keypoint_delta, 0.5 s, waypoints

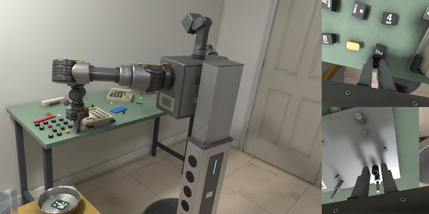R 152 661 1961, 0 100 0, 71 0 -70, 23. L -386 673 1331, 0 100 -1, 69 0 73, 12. Base. Camera 692, 4 35 94, 99 -10 0

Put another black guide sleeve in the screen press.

R500443500 L516429510496499498502499506
